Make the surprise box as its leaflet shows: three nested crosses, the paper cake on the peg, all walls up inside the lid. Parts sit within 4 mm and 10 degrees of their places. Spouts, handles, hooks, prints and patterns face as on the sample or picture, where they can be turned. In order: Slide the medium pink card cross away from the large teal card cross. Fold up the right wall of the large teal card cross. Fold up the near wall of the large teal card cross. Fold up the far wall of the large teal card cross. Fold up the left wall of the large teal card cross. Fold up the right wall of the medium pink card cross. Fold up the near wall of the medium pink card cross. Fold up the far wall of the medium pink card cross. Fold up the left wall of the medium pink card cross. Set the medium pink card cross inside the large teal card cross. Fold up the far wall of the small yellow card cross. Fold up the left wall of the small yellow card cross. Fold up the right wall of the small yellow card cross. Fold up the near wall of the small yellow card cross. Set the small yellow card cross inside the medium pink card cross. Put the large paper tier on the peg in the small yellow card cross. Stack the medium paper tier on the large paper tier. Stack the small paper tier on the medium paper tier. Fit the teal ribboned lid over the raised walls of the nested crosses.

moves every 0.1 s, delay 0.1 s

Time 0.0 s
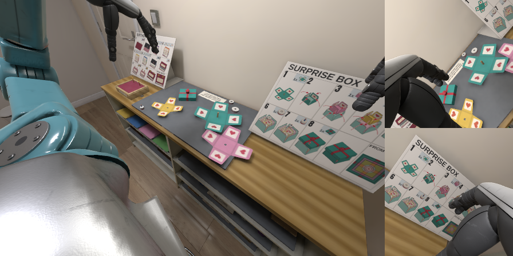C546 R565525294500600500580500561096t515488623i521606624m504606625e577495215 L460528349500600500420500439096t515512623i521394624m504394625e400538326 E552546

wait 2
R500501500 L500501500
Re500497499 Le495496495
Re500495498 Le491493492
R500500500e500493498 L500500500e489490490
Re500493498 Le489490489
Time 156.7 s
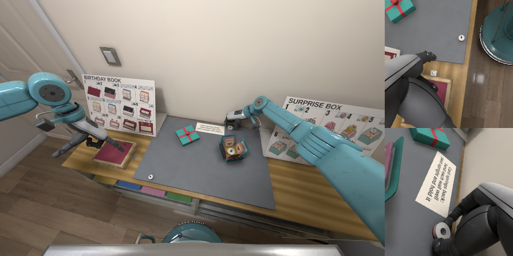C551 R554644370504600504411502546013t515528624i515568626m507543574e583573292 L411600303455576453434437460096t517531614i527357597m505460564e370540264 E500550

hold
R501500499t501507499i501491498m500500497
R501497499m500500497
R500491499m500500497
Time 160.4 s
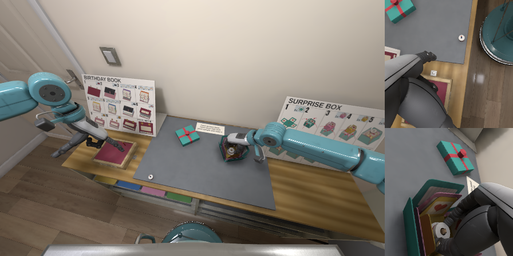C551 R547640330505600502421503562012t515528624i515566626m507545563e615570269 L411600303455576453434437460096t517531614i527357597m505460564e370540264 E500550

hold
Rt501505499i501494499
Rt500502500i500498500
Rt500499500i500501500
Rt500499500i500501500
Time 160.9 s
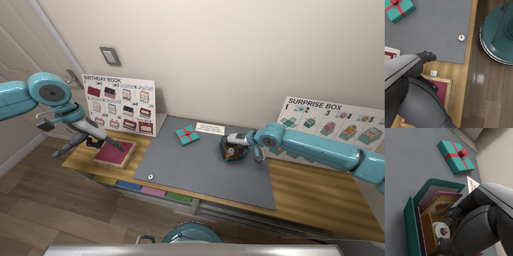C551 R547640330505600502421503562013t516528624i515567626m507545563e615570269 L411600303455576453434437460096t517531614i527357597m505460564e370540264 E500550

Rt500498500i500502500
Rt500498500i500502500
Rt500497500i500503500
Rm500499504
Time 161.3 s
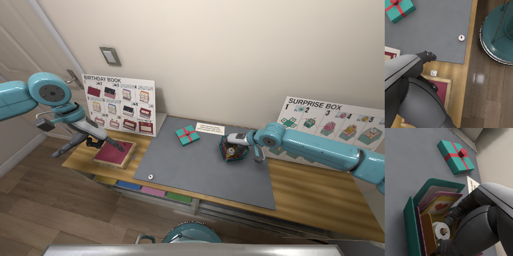C551 R547640330505600502421503562016t515526624i515569626m507545563e615570269 L411600303455576453434437460096t517531614i527357597m505460564e370540264 E500550

Ri500501500m500499507
Rm500498507
R500499500m499500506
R500493500m499500502
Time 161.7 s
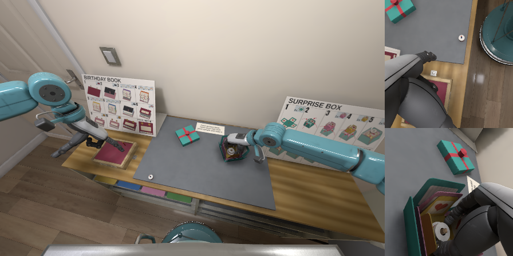C551 R547640330505600502421503562018t515524624i515571626m507543570e615570269 L411600303455576453434437460096t517531614i527357597m505460564e370540264 E500550

R500485500m500500502
R500475500m500500502
R499469500e506484502
R500466500m500501502
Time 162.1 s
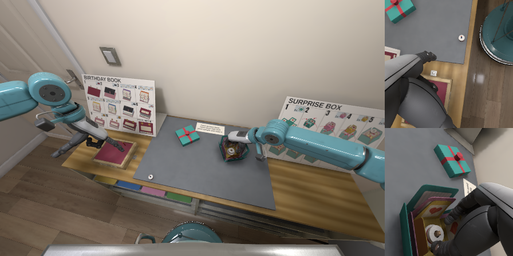C551 R547634330505600502421503562018t515524624i515571626m506543572e616568269 L411600303455576453434437460096t517531614i527357597m505460564e370540264 E500550

R498468499
R489480496
R477494493
R464503489499501501500
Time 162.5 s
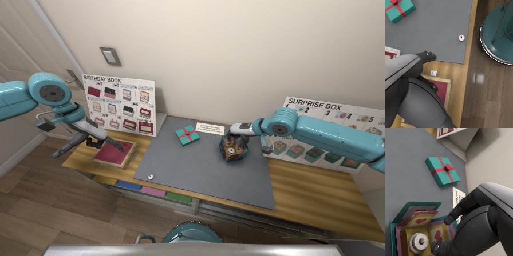C551 R545622330505600502422503562019t515524624i515571626m506543574e618563270 L411600303455576453434437460096t517531614i527357597m505460564e370540264 E500550

R456505486
R451505484
R450505483500501500500
R449506482
